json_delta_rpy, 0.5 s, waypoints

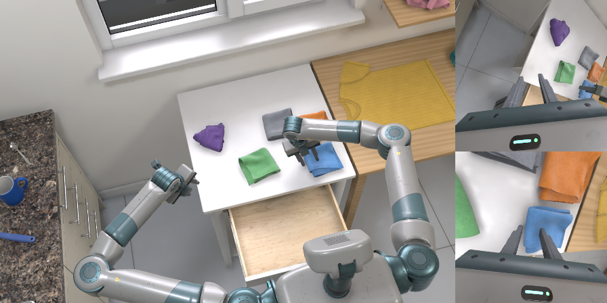R 664 -145 806, -1 -28 -96, 0 -96 28, 46. L 583 321 961, 34 -24 -91, 50 -77 40, 40. Base. Camera -280 254 2536, 52 -5 -85, -22 -97 -8

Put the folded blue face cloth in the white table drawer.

{"right": {"position": {"x": -0.4, "y": -2.0, "z": -6.0}, "rotation": {"roll": 0.3, "pitch": -0.2, "yaw": 0.3}, "grip": 0.31}, "left": {"position": {"x": -0.6, "y": -0.3, "z": 0.5}, "rotation": {"roll": 0.2, "pitch": -0.1, "yaw": 0.3}}, "base": {"forward": -0.5, "left": 0.0, "turn_left": 0.0}}
